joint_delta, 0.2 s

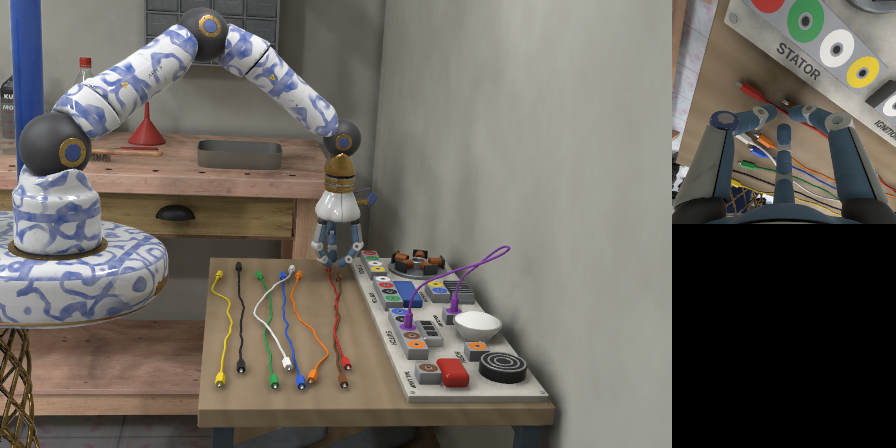R joints -55 52 -31 86 35 50 83, 495 317 38, 0 4 -100, 31 -95 -4, 17, tips 0 -18 146, 13 8 145, -14 8 145. Torso joints 529. Base. Camera 665 -1264 562, -10 96 -27, 99 13 6

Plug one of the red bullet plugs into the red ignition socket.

R499485509527543478541504t500499501i504502502m497502502 B500500500
